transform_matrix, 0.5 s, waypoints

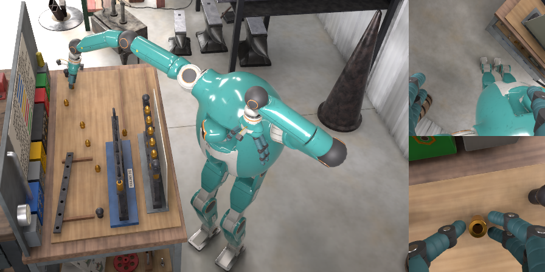R 206 -863 897, 16 -20 -97, -73 -68 2, 28, tips 0 -23 145, 12 22 146, -12 21 146. L 276 207 1275, 0 0 -100, 0 -100 0, 126, tips 0 75 145, 12 -74 147, -12 -74 147. Base. Camera 1212 689 2446, -55 -39 -73, -63 78 6
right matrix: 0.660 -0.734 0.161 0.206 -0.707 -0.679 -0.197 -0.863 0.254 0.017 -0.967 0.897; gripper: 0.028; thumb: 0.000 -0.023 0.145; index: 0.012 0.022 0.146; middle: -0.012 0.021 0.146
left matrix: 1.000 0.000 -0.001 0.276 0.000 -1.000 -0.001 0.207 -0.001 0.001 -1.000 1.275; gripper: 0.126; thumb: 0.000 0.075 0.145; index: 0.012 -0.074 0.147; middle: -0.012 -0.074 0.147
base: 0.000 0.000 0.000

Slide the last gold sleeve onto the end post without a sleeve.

right matrix: 0.661 -0.733 0.161 0.206 -0.706 -0.680 -0.198 -0.862 0.255 0.018 -0.967 0.893; gripper: 0.000; thumb: 0.000 0.021 0.119; index: 0.012 -0.014 0.129; middle: -0.012 -0.016 0.129
left matrix: 1.000 0.000 -0.001 0.276 0.000 -1.000 -0.001 0.208 -0.001 0.001 -1.000 1.275
